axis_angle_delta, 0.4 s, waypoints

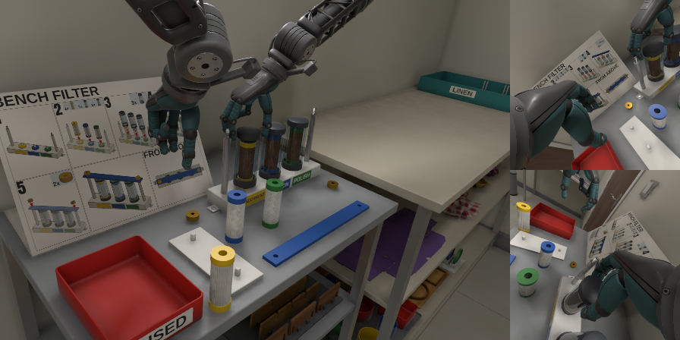R 262 29 173, 0 -1 -100, 38 93 -1, 65, tips 16 6 125, 24 86 126, 7 85 125, -10 40 61. L 175 283 216, 0 -1 -100, -98 17 0, 54, tips 15 -13 124, 23 -81 125, 6 -81 125, -10 -40 66. Base. Camera -324 630 487, 61 -66 -44, -70 -71 9

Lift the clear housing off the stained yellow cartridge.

right position: 0.1 0.0 -0.1; rotation: 0.01 -0.02 -1.00 52.2; gripper: 6.3; thumb: 0.0 0.2 0.0; index: 0.0 0.1 0.0; middle: 0.0 0.1 0.0; ring: 0.0 0.0 0.5
left position: 0.0 0.0 0.0; gripper: 5.4; thumb: 0.0 0.0 0.0; index: 0.0 0.0 0.0; middle: 0.0 0.0 0.0; ring: 0.0 0.0 0.0
base: 0.0 0.0 0.0
